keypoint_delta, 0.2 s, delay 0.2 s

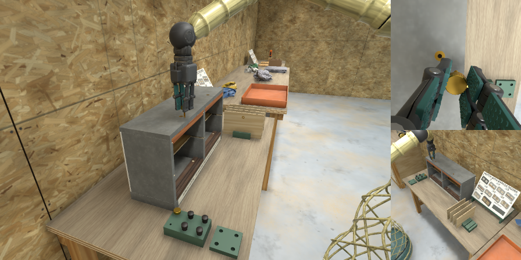R -44 252 771, -1 100 1, 79 1 -61, 22. Base. Camera 632, -1 42 91, 100 1 0

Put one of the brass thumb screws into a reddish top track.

R486498531518500483485499513
